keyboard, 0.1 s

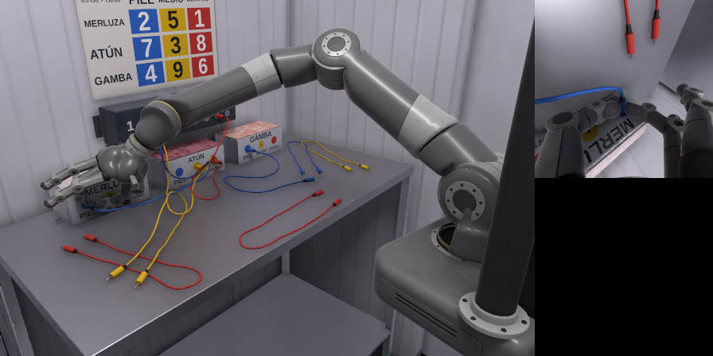R -424 426 879, -70 71 -9, -56 -62 -56, 4, tips 0 -17 158, 30 95 176, 0 11 161, -30 95 177. Base. Camera 475, -1 39 92, 100 2 0

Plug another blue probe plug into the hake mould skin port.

> d2 f1 s3 q1 z6 thumb 0 -2 0 middle 0 2 0
